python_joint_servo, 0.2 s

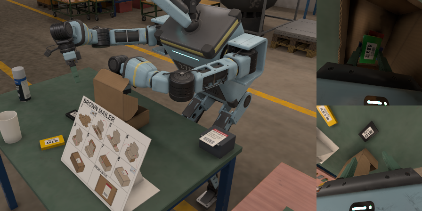R joints 123 35 -64 70 93 -107 58, 623 -244 180, -4 25 -97, -36 -91 -22, 74. L joints 120 -4 -85 78 -107 98 0, 522 -81 49, 16 10 -98, 97 14 18, 48. Torso joints 266. Base. Camera 1154 882 727, -58 -64 -50, -74 67 0
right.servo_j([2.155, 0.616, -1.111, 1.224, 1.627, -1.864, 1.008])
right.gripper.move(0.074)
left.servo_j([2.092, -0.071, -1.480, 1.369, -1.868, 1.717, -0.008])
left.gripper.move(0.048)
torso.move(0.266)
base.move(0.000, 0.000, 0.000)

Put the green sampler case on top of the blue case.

left.servo_j([2.091, -0.071, -1.481, 1.368, -1.868, 1.717, -0.009])
left.gripper.move(0.062)
